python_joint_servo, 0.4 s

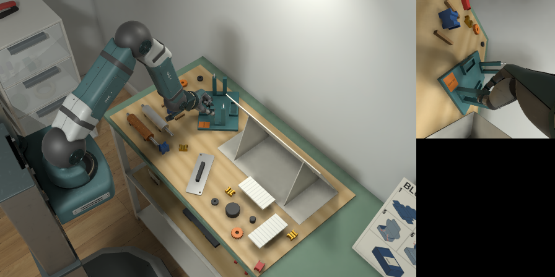R joints -15 51 115 -37 -52, 614 126 104, 49 -36 -79, 59 81 0, 0, tips 15 37 124, 16 58 125, 6 44 67. Torso joints 806. Base. Camera -34 -896 1467, 32 53 -78, 84 -55 -2
arm.servo_j([-0.254, 0.890, 2.012, -0.645, -0.909])
arm.gripper.move(0.000)
arm.move_thumb(0.015, 0.037, 0.124)
arm.move_index(0.016, 0.058, 0.125)
arm.move_middle(0.006, 0.044, 0.067)
torso.move(0.806)
base.move(0.000, 0.000, 0.000)

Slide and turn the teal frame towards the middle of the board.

arm.servo_j([-0.255, 0.865, 2.025, -0.630, -0.903])
arm.move_thumb(0.021, 0.076, 0.100)
arm.move_index(0.024, 0.018, 0.099)
arm.move_middle(0.006, 0.044, 0.063)
